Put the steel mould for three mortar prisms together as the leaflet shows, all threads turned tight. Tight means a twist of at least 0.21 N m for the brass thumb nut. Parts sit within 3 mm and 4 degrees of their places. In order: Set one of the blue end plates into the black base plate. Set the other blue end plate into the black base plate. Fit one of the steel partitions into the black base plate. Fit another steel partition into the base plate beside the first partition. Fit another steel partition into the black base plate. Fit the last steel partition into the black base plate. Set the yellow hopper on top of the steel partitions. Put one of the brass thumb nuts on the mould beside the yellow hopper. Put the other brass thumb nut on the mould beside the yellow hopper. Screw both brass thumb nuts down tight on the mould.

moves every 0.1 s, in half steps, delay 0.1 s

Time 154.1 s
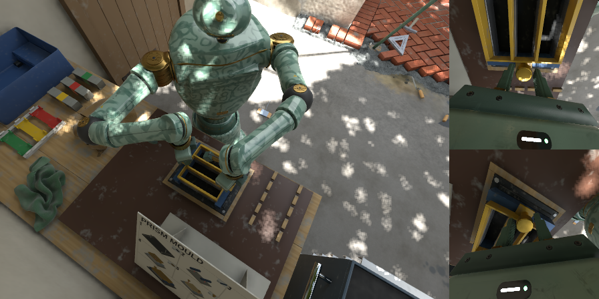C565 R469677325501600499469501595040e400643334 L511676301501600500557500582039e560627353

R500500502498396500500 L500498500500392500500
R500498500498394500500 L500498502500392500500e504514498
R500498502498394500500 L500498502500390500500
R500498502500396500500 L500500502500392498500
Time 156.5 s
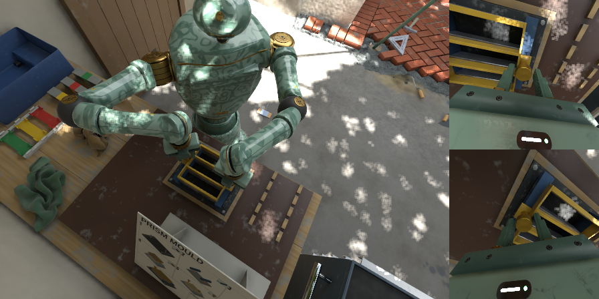C565 R469677325501600499596499529040e397624339 L511676301500600500588499452039e559638352

hold
hold
R500500500500528500460 L500498502500528500461
R500500500500558500500 L500500500500558500500
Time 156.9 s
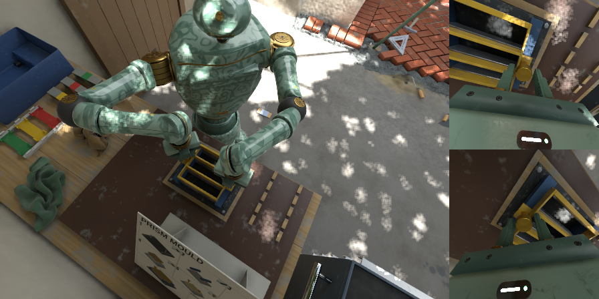C565 R469677325501600499594499534040e397624339 L511676301501600500590499457039e559639352

R500498502500582500500 L500500500500582500500
R500498502502600500500 L500500500500600500500
R500498502502606500500 L500500500500606502500
R500498502502608500500 L500500500500608502500
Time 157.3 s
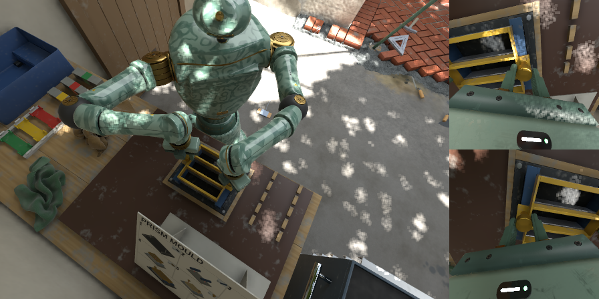C565 R469677325501600499597499477031e397626338 L511676301501600500552500415030e559636352

R500498502502610500500 L500500502500610500500
R502498502502608500500e500506498 L500500502500608500500
R502498502502608500500 L500500502500608500500
R502500500502608500500 L500500502500608500500
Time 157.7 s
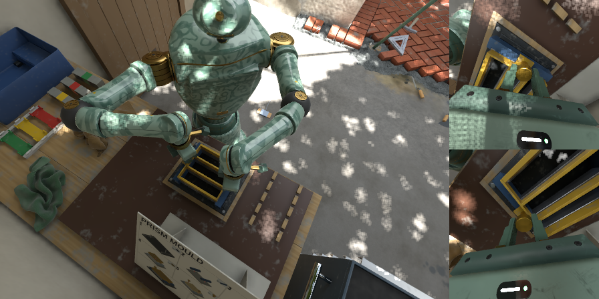C565 R469677325501600499549499413030e397629338 L511676301500600500473500404030e560632352

R502500500502608500500 L498500502500608500500
R502500500502608500500 L498500502500608500500e502498502
R502500500502608500500 L498500502500608502500
R502500500502608500500 L500500502500610502500
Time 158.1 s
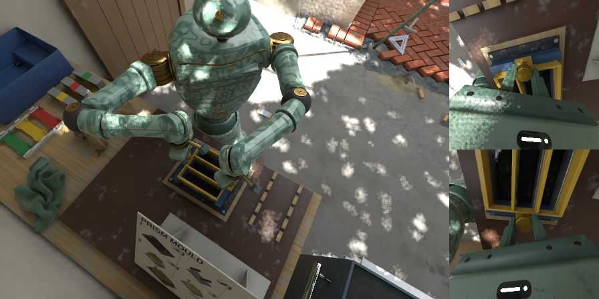C565 R469677326501600499470499405031e397631337 L511676301501600500411501454030e560630353

R502500500502608498500 L500500504500608502500
R502500498502610498500 L500502504500608502500
R502500498502610498500 L500502504500608502500
R500500498502608498500 L500502504500608500500
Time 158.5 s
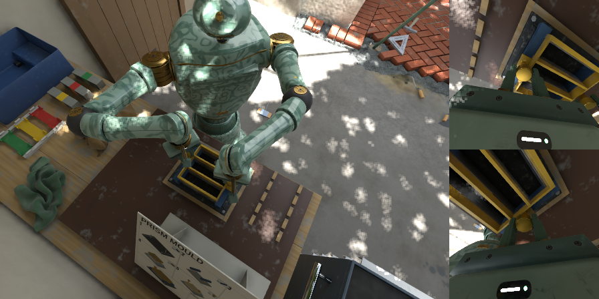C565 R469677326500600499410500457031e398635336 L511676301501600499406501534031e560628353

R500500498500608498500 L500502504502610500500
R500500498500610498500 L500502504502610500500
R500500498500608498500 L502502504502608500500
R500500498500608500500 L502502502502608500500
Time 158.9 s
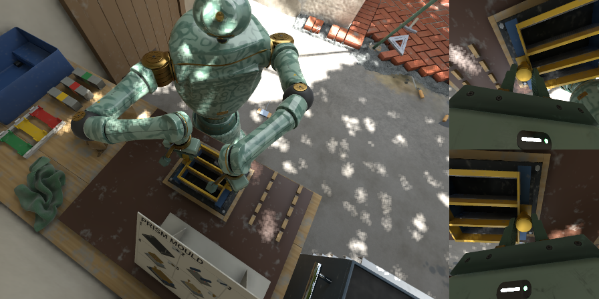C565 R469677326501600499407501537030e399639335 L510676301500600499461501592030e560625354

R500500498500608500500 L502502502500608500500
R500500498500608500500 L502502502500608500500
R498500498500608500500 L502502502500608500500
R498500498502608500500 L502502502500608498500e498504498
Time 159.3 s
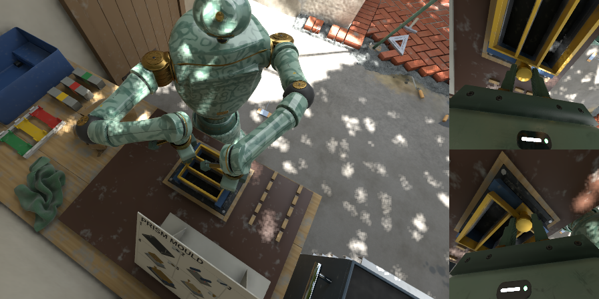C565 R469677326501600499464501593030e400643334 L510676301500600500542500591030e559624354

R498500498502610500500 L500502502500608500500
R498500500500606500500 L500502502500604500500
R498500500500590500500 L500502502500590500500
R498500500502570500500 L500502502500570500500
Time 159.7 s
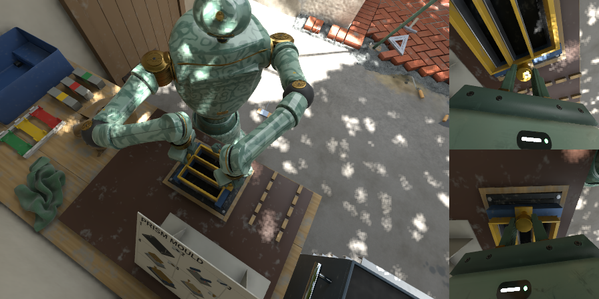C565 R469677326501600499543501590030e401648333 L511676301500600500594500533030e559623354

R498498500502538500500 L500502502500538500500
R498498500500514500500
L500502502500502500500
hold
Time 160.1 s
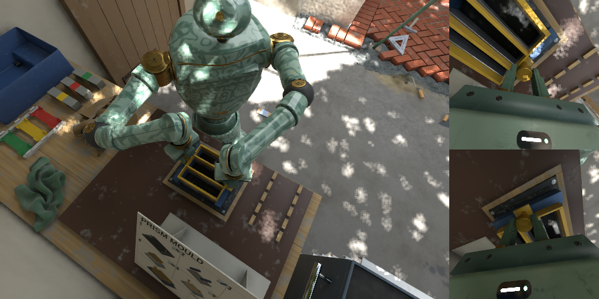C565 R469677325501600499570500571030e402650333 L511676301500600500600500500030e559623354

hold
R498498500500470500510 L500502502500472500510
R498498500500440500509 L500502502500440500509
R498500500500416500500 L500502502500414500500
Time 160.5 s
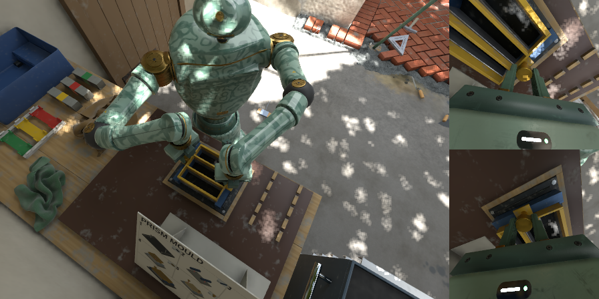C565 R469677325501600499565500576032e402650333 L511676301500600500600500507032e559623354

R500500502500400500500 L500498500500400500500
R500498502500392500500 L500498500500394500500
R500498502498392500500 L500498502500392500500
R500500502498392500500 L500498502500392498500
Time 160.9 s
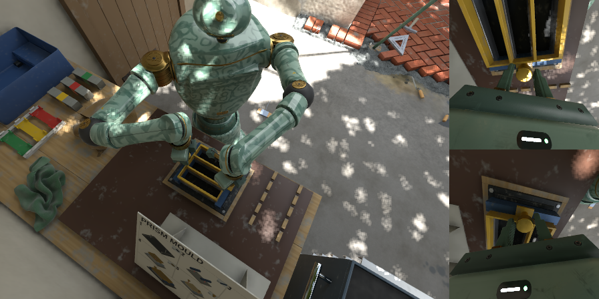C565 R469677325501600500498500600039e400645334 L511676301500600500570500571039e559624354

R500498502500392500500 L500498500500392498500
R500498500500392500500 L500500500500390500500
R500500500498392500500 L500500502500390500500e506514498
R500500502498392500500 L500498502500392500500
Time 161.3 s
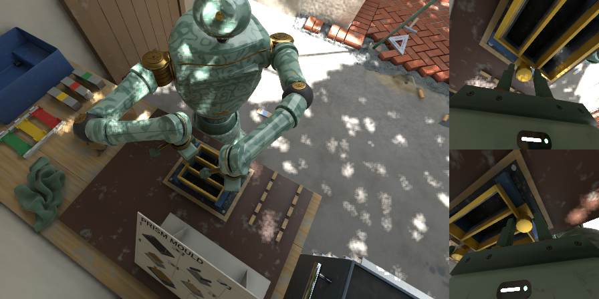C565 R469677325501600500426501567039e399640335 L511676301501600500495500600039e559625354

R500498502498392500500 L500498502500394500500
R500498502498392498500 L500498502500392500500
R500498502500392500500 L500500500500392498500
R500498500500392500500 L500500500500390498500
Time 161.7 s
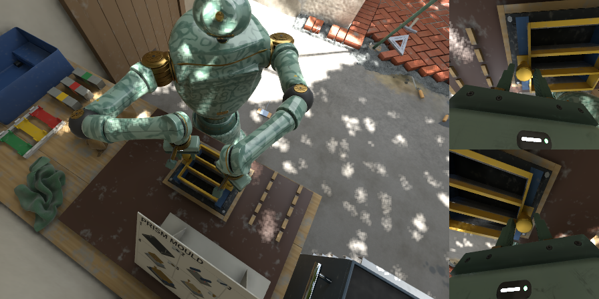C565 R469677325501600499400501491039e398636336 L511676301500600500424500565039e560627353

R500498500498392500500 L500498502500392500500
R500500502498392500500 L500498502500392500500
R500500502498392500500 L500500502500392498500e500516498
R500498502500392500500 L498500502500392500500
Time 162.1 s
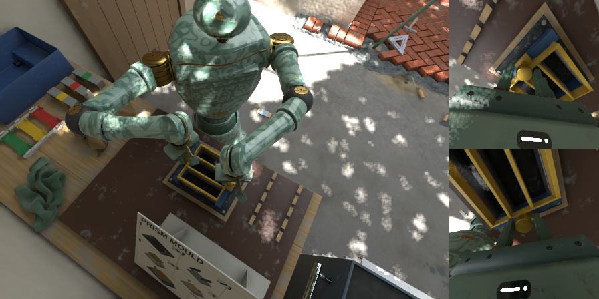C565 R469677325501600499439500421039e398633336 L511676301500600500401500488039e560628353

R500498500500392500500 L500498500500392500500
R500498500498390498500 L500498500500390500500
R500498502498392498500 L500498502500392498500
R500500502498392500500 L500498502500392498500
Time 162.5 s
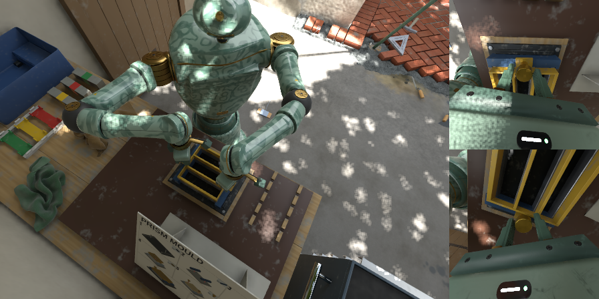C565 R469677325501600499517499401039e397630337 L511676301500600500442500419039e560631353

R500500502498392500500 L500500502500392500500
R500498500500392500500 L500500500500392500500
R498498502500392500500 L500498500500392500500e496520498
R500498502498392500500 L500498502500392500500
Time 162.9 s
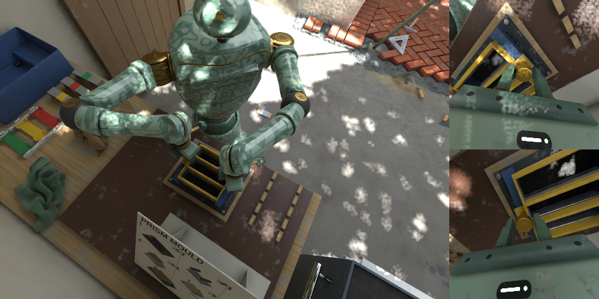C565 R469677325501600500584499445039e397627338 L511676301501600500520500402039e560634352

R500498502498396500500 L500500502500396500500
R500500502498410500500 L500500502500412500500
R500500500498432500500 L500498502500432500500
R500498500500462500500 L500498502500462500500
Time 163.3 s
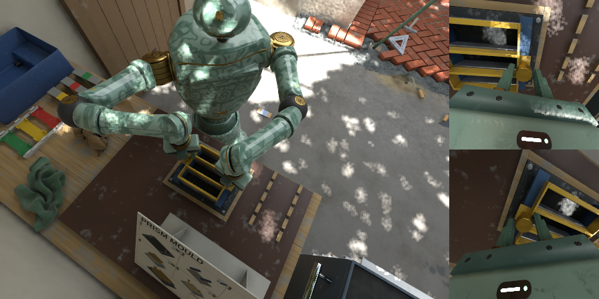C565 R469677325501600499598499519039e397625339 L511676301500600500582500443039e559637352

L500500500500488500500
hold
hold
R500500502500528500461 L498498502500528500461
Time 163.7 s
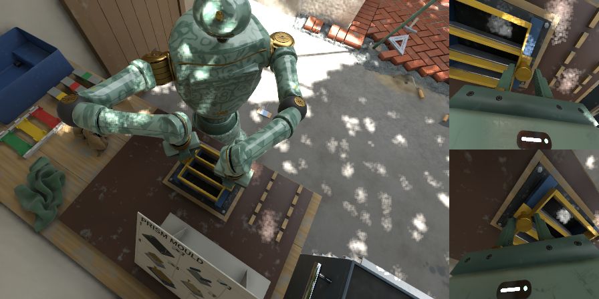C565 R469677325501600500594499535039e397624339 L511676301501600500591499458039e559638352

R500500502500558500500 L498498502500558500500
R500498502500582500500 L500498502500582500500
R500498502502600500500 L502500502500600500500
R500498502502608500500 L502500502500606500500
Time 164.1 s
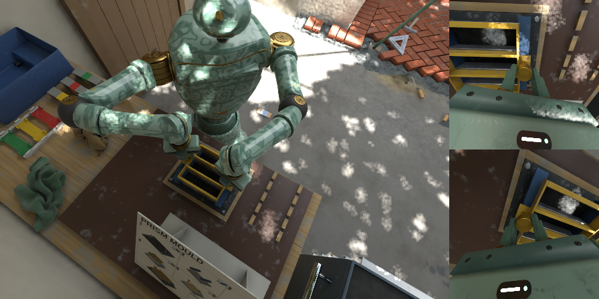C565 R469677325501600499600499497031e397626338 L510676301500600500568500427031e559636352

R500498502502608500500e502506498 L500500502500608500500
R500498502502608500500 L500500502500610500500
R500498502502608500500 L500500502500608500500
R500498502502608502500 L500500502500608500500
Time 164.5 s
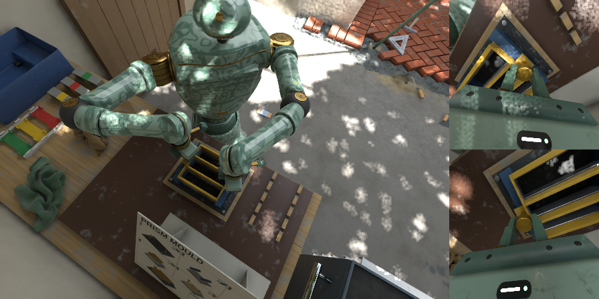C565 R469677325502600499566498425031e397628338 L510676301500600500493500400030e560633352

R502498500502608502500 L500500502500608500500
R502498500502608500500 L500500502500608500500
R502498500502608498500 L500500502500608500500e500496502
R502500500502610498500 L500500502500610500500
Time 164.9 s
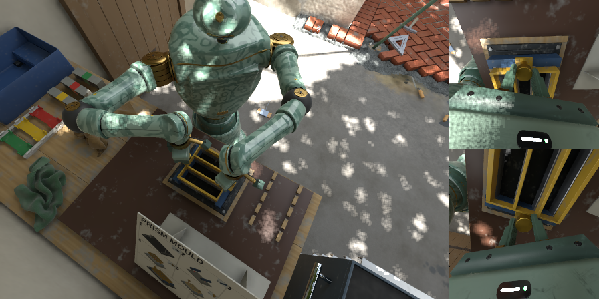C565 R469677326501600499491499400031e397630337 L511676301500600500423500437030e560630353

R502500500502608500500 L500500502500608500500
R502500500504608500500 L500500502500608502500
R502500500502608498500 L500500502500608502500
R502500498502608498500 L500500502500608500500
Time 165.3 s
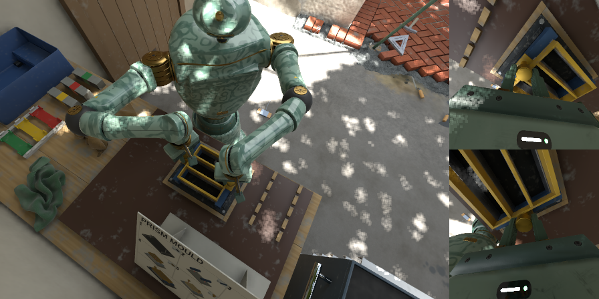C565 R469677326500600499421500439031e398634336 L511676301501600500401501514030e560628353

R500500498502608498500 L500500502500608502500
R500500498500608498500 L500500502500608502500
R500500498500610498500 L500500502500608500500
R500500498500608498500 L500500502500608500500
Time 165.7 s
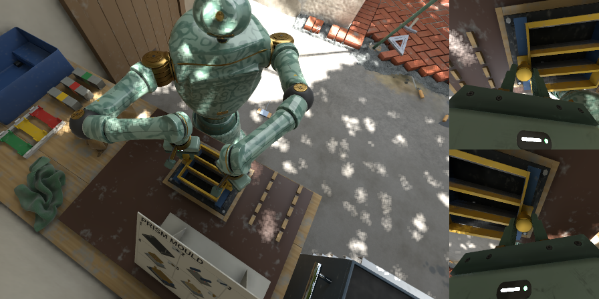C565 R469677326501600500401501517031e398637335 L511676301500600499443501582030e560626354

R500500498500608500500 L500502502502608500500
R500500498500610500500 L500502502500610500500e498500498
R500500498500608500500 L500502502500608500500
R500500498500608500500 L500502502500608500500
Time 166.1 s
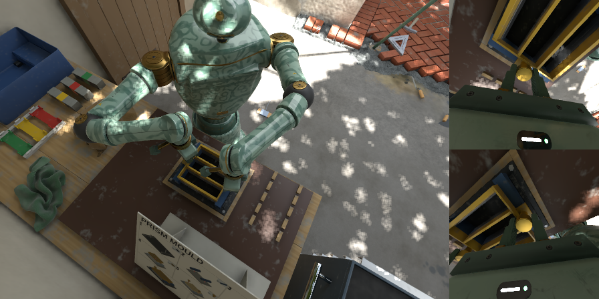C565 R469677326501600499446501584030e399642334 L511676301500600500522500598030e560624354

R498500498500610500500 L500502502500608500500
R498500498502610500500 L500502502500608500500
R498500500502604500500 L500502504500606500500
R498500500500590500500 L500502504500590500500
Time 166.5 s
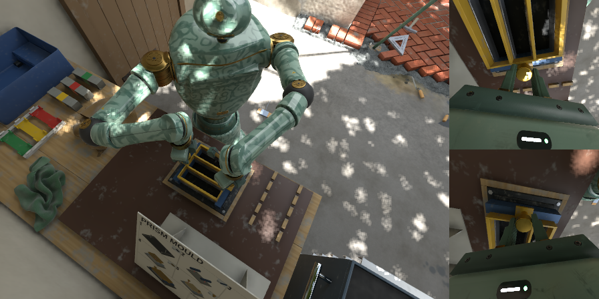C565 R469677326501600499524500597031e401646334 L511676301500600500586500551030e559623354

R498500500500570500500 L500502504500568500500
R498498500500540500500 L500502504500540500500
hold
hold
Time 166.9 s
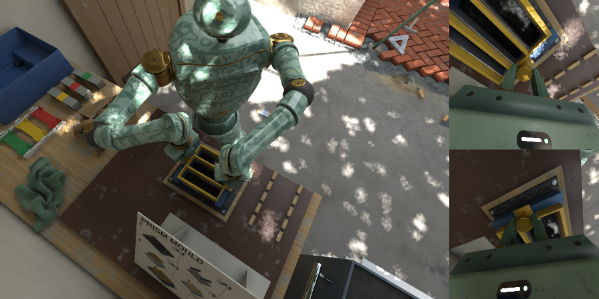C565 R469677326501600499569500572030e402650333 L511676301500600499600500501030e559622354

R500498500500472500510 L500502504502472500510
R500498500500442500509 L500502504502442500509
R498500500500416500500 L500500502500416500500
R500500502500400500500 L500498500500400500500e502508498
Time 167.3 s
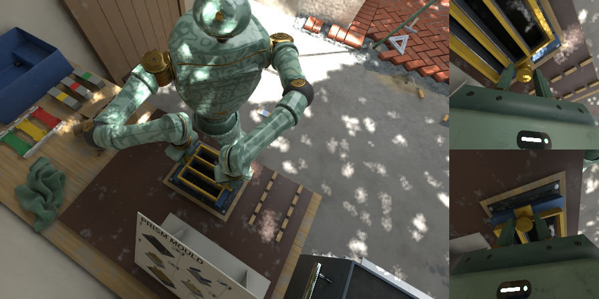C565 R469677325501600499554500584039e401648333 L511676301500600500598500521040e559622354

R500498502500394500500 L500498500500394500500
R500498500498392500500 L500498500500392500500
R500498500498392500500 L500498502500392500500
R500498502500392500500 L500498502500394498500
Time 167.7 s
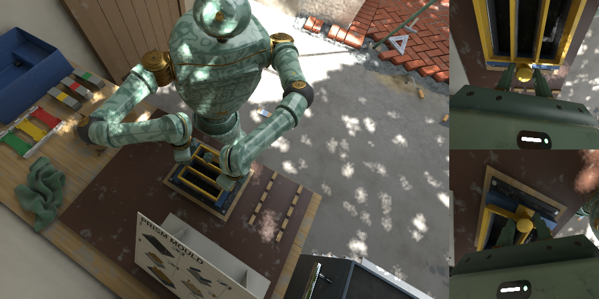C565 R469677325501600499477501597039e400643334 L511676301500600500554500584039e559624354

R500500502500392500500 L500498500500392498500e500512498
R500500502498392498500 L500500500500392500500
R500498502498392498500 L500500502500392500500
R500498502498394500500 L500498502500392500500
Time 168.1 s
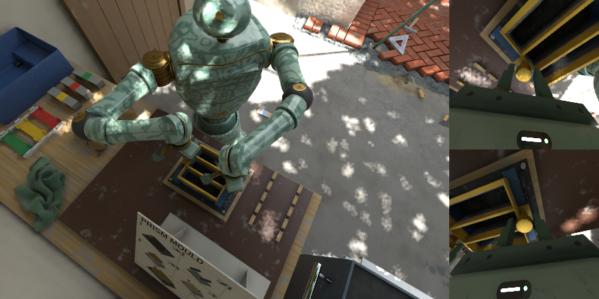C565 R469678325501600499413501549039e398639335 L511676301500600500475500597039e559626354

R498498500498392500500 L500498502500392500500
R500498500498390500500 L500500502500392498500
R500500502498392500500 L500500500500392498500
R500500502498394500500 L500498500500392500500
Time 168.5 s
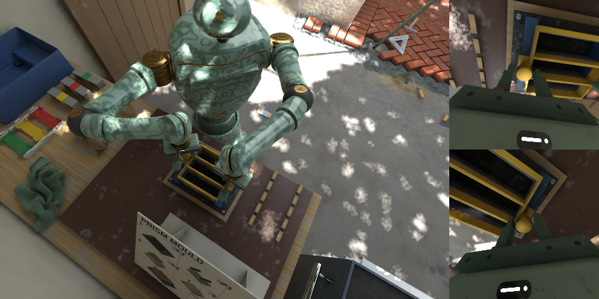C565 R469677325501600499405501470039e398635336 L511676301500600500412500548039e560627353

R500498502500392500500 L500498502500392500500
R500498500500392500500 L500498502500394500500e502516496
R500498500498390500500 L500500502500392498500
R500498500498392500500 L500500500500392498500
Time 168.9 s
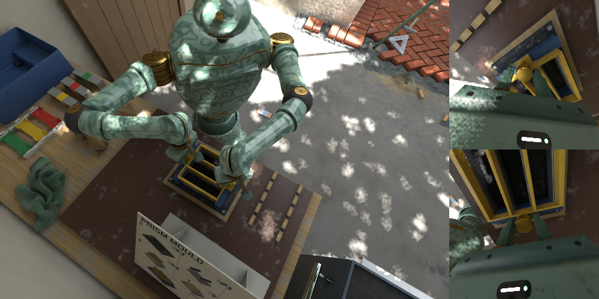C565 R469678325501600500457500410039e398632337 L511676301500600500405500469039e560629353

R500500502498392500500 L500498502500392500500
R500500502498392500500 L500498502500392500500
R500498502500392500500 L500500500500392500500
R500498502500392500500 L498500500500394500500
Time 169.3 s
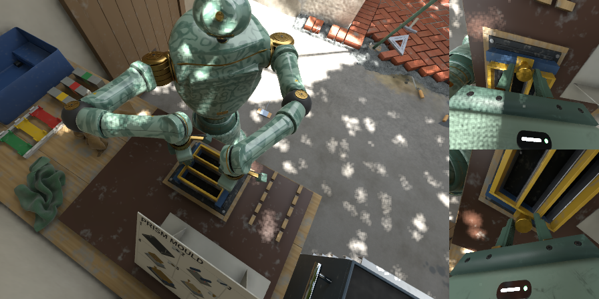C565 R469678325501600499538499407039e397629337 L511676301500600500458500409039e560632352

R500498500498392498500 L500498502500394500500
R500498502498392500500 L500498502500392500500e500518498
R500500502498392500500 L500498502502392500500
R500500500498394500500 L500500502502396500500
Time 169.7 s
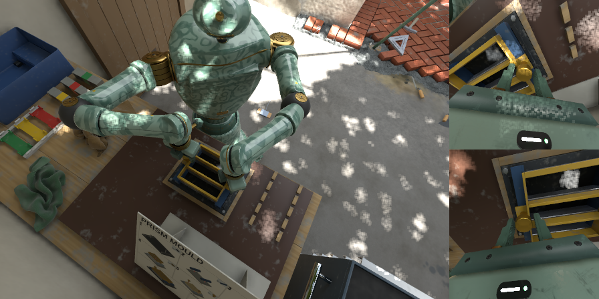C565 R469677325501600499593499465039e397626338 L511676301500600499538499407039e560635352

R498498500500410500500 L500500500500410498500
R500498502500432500500 L500498500500432500500
R500498502498462500500 L500498502500462500500
L500498502500488500500
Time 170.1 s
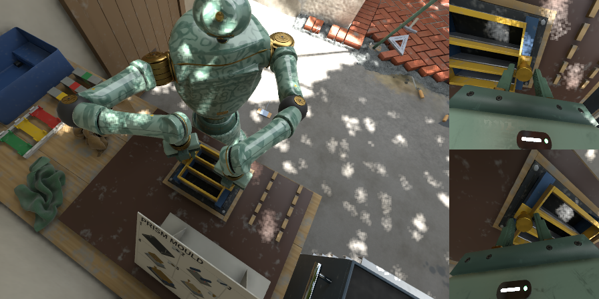C565 R469677325501600500595499531039e397625339 L511676301500600500587500451039e559637352

hold
hold
R500500502502528500460 L500500500500528500461
R500500502502558500500 L500500500500558500500
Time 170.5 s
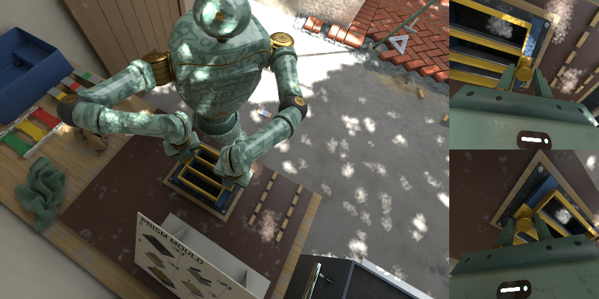C565 R469677325501600499593499536039e397624339 L511676301500600500590500456039e559637352

R500500500500582500500e498500500 L500498502498584500500
R500500500502600500500 L500498502498600500500
R500500500502606500500 L500498502500606500500
R500500500502608500500 L500498502500608500500
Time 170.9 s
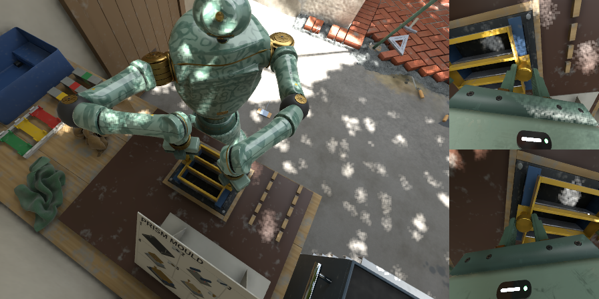C565 R469677325501600499598499479031e397625338 L511676301500600500551500414031e560635352

R500500500502608502500 L500500502500608500500e500492502
R500500500502610502500 L500500502500610500500
R500500500502608502500 L500500502498608500500
R500500500502608500500 L500500502498608500500
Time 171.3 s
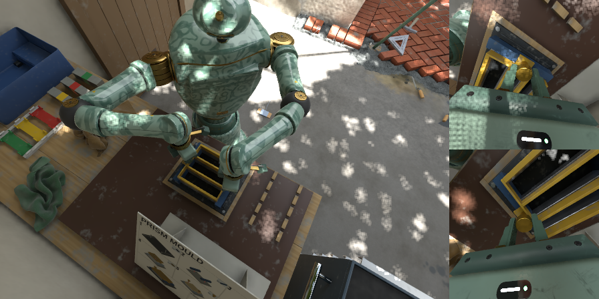C565 R469678325501600499551499414031e397628338 L511676301500600500471500404031e560633352

R500500500502608500500 L500500502500608500500
R500500500502608500500 L500500502500608500500
R500500500502608500500 L500500502500610500500
R500500500502608500500 L500500502500608500500
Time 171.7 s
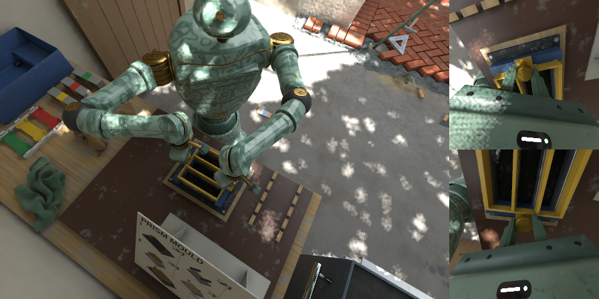C565 R469678326501600499472499404031e397631337 L511676301500600500410501456031e560629353

R500500500502608500500 L500500502500608502500
R500500500502610500500 L500500502500608502500e502496500
R500500500502610500500 L500500502500608502500
R500500500502608498500 L500500502500608502500
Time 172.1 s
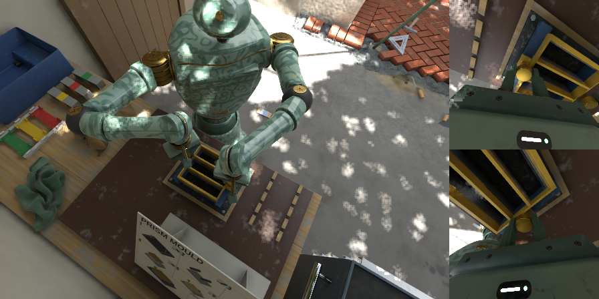C565 R469678326501600499410500456031e398634336 L511676301501600500407501536030e560627353

R500500498502608498500 L500500502500608502500
R500500498502608500500 L500500502500608500500
R500500498500608500500 L500500502500610500500
R500500498500608500500 L500500502500608500500
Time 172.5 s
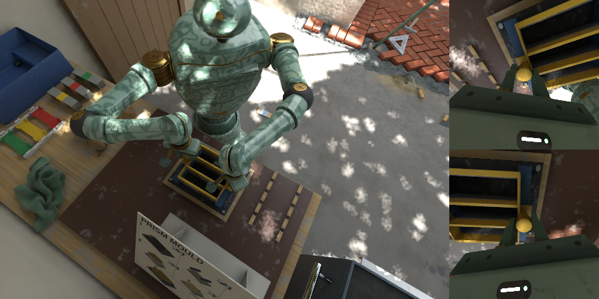C565 R469678326501600500407501536031e398638335 L511676301500600499463501593030e560625354

R500500498500608500500 L500500502500606500500
R500500498500608500500 L500500502500608500500
R500500500500608500500 L500500502500608500500e500500500
R500500500502608500500 L500500502500608500500
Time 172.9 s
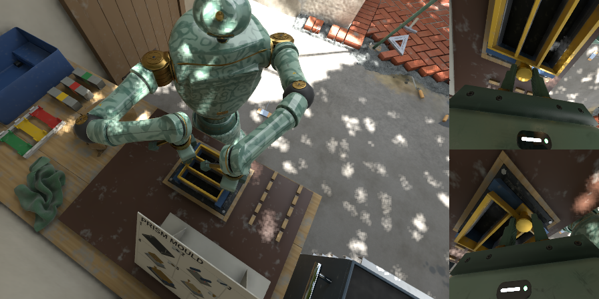C565 R469678326501600499463501593031e399643335 L511676301500600500543500590030e559624354

R500500500502608500500 L500500502500608500500
R500500500502604500500 L500500502500604500500
R500500500502588500500 L500500502500590500500
R500500500502570500500 L500500502500570500500
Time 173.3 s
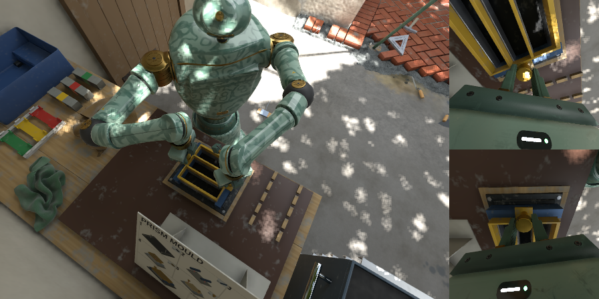C565 R469678326501600499542501591031e401647334 L511676301500600500595500531030e559623354

R500500500502540498500 L500500502500540500500
hold
hold
R500500500500472500510 L500500502500472500510
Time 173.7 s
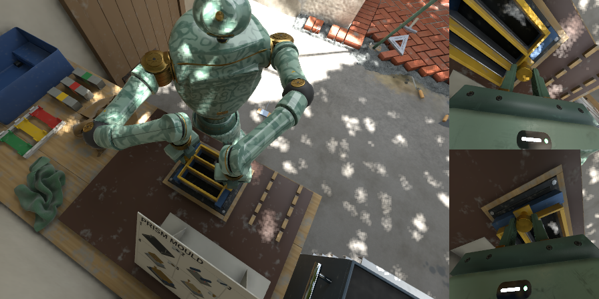C565 R469678326501600499569500572031e401649333 L511676301501600500600499498030e559622354

R500500500500442500508 L500500502500440500509
R500498500500416500500 L500500502500416500500
R500498502500400500500 L500498502500400500500
R500498502500392500500 L500498502500394500500
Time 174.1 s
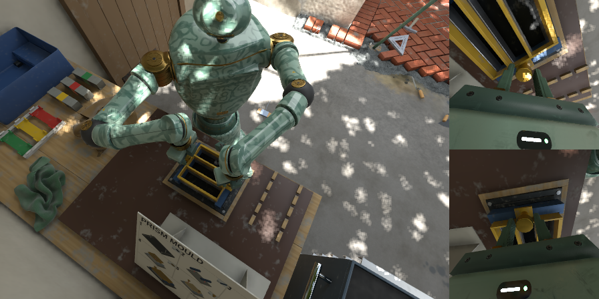C565 R469678325501600499537500593039e401647334 L511677301501600500593500536039e559623354

R500498502498392500500 L500500500500392500500e504512498
R500498502498392498500 L500500500500392500500
R500500502500392500500 L500498502500392500500
R500500502500392500500 L500498502500392500500
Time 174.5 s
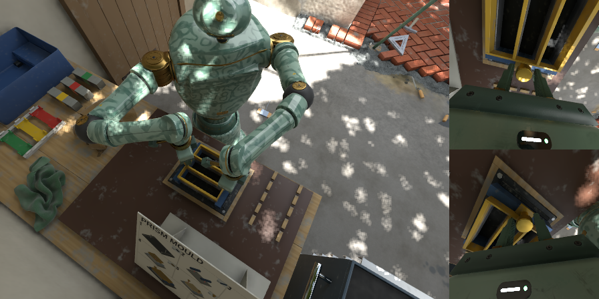C565 R469678325501600499457501590039e399642335 L511677301500600500537500593039e560624354

R500498500498392500500 L500498502500392500500
R500498500498394500500 L500500500500392498500
R500498502498392500500 L500500500500392498500
R498498502498392500500 L498498502500392500500
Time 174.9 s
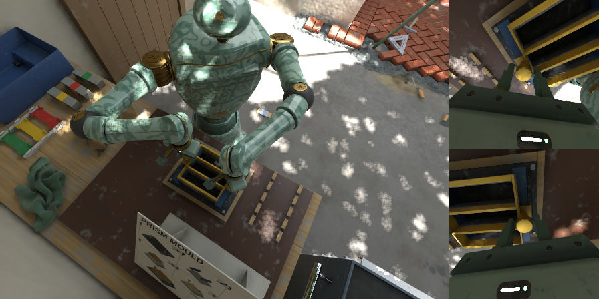C565 R469678325501600499404501529039e398637335 L511677301500600500457500590039e560626354

R500498502498392500500 L500498502500392500500e504514498
R500500502500392500500 L500498502500392500500
R500500500500392500500 L500500500500392500500
R500498500500392498500 L500500500500392498500
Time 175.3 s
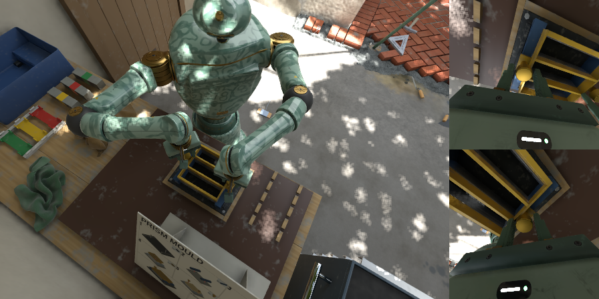C565 R469678325501600499413500450039e398634336 L511677301500600500405500530039e560628353

R500498500498392498500 L500498502500392498500
R498500502498392500500 L500498502500392500500
R500498502498392500500 L500498502500392500500
R500498502498392500500 L500498500500392500500
